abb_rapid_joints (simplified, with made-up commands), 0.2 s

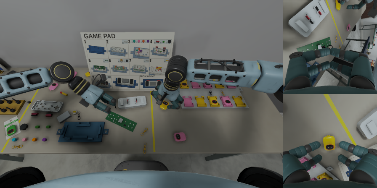R joints 85 40 -100 112 81 -79 19, 414 -113 813, 1 1 -100, 58 81 1, 38, tips 18 -27 112, 19 27 112, -19 27 111, -19 -27 112. L joints 84 67 -101 119 126 -58 91, 345 113 871, -26 -67 -70, -44 -56 70, 0, tips 19 6 109, 19 -7 108, -19 -6 109, -19 6 109. Torso joints 630. Base. Head 0 56. Camera 124 1 1318, 56 0 -83, 0 -100 0
T_ROB_R: MoveAbsJ [85.2,40.3,-100.1,112.1,81.3,-78.6,18.6], v10, fine, tool0;
T_ROB_R: g_MoveTo 38.4;
T_ROB_R: Set_thumb [18.5,-27.5,111.8];
T_ROB_R: Set_index [18.6,27.2,111.7];
T_ROB_R: Set_middle [-18.6,27.1,111.4];
T_ROB_R: Set_ring [-18.6,-27.1,111.7];
T_ROB_L: MoveAbsJ [84.4,67.3,-101.3,119.0,125.5,-58.2,91.4], v10, fine, tool0;
T_ROB_L: g_MoveTo 0.0;
T_ROB_L: Set_thumb [18.6,6.5,108.6];
T_ROB_L: Set_index [18.6,-7.0,108.4];
T_ROB_L: Set_middle [-18.6,-6.2,108.6];
T_ROB_L: Set_ring [-18.6,6.0,108.7];
Set_torso [630.5];
Set_base [0.0,0.0,0.0];
Set_head [0.0,56.1];

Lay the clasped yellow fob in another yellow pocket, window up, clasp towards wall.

T_ROB_R: MoveAbsJ [83.7,39.9,-101.2,110.8,79.6,-77.0,14.3], v60, fine, tool0;
T_ROB_R: g_MoveTo 38.6;
T_ROB_R: Set_thumb [18.5,-27.6,112.0];
T_ROB_R: Set_index [18.6,27.5,111.8];
T_ROB_R: Set_middle [-18.6,27.7,111.7];
T_ROB_R: Set_ring [-18.6,-27.7,112.2];
T_ROB_L: Set_thumb [18.6,4.6,107.5];
T_ROB_L: Set_index [18.6,-3.8,106.4];
T_ROB_L: Set_middle [-18.6,-2.6,106.2];
T_ROB_L: Set_ring [-18.6,2.8,107.0];
Set_base [0.0,0.1,0.0];
Set_head [-0.1,56.0];
